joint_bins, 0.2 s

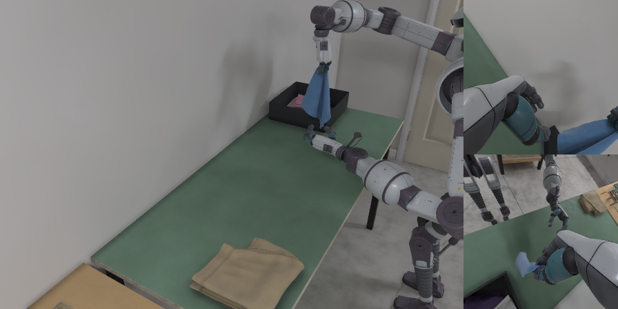R joints 120 18 -83 86 103 -97 -50, 683 45 1230, 27 -45 -85, -43 73 -53, 0, tips 24 51 154, 32 65 155, 8 61 155. L joints -2 53 -2 127 138 9 -1, 585 267 1036, 53 -85 2, -85 -53 0, 45, tips 21 -26 153, 30 -90 154, 6 -91 154. Torso joints 501. Base. Camera 28 1832 1905, 47 -71 -52, -84 -54 -2

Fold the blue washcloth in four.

129 127 125 122 129 132 147 0 128 128 128 128 128 128 128 128 128 128 125 126 129 127 133 127 95 128 128 128 128 128 128 128 128 128 128 128 128 128
